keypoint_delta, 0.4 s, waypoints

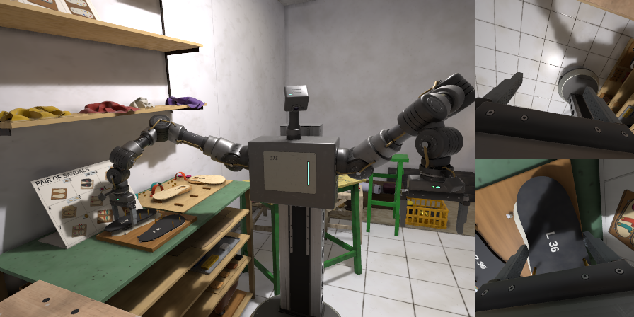R -519 521 1204, 0 100 0, -88 0 48, 98. L 468 347 688, 0 100 0, -92 0 40, 110. Base. Camera 568, -1 22 98, 100 5 0

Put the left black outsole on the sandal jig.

R463506498484500497514499507 L500500500
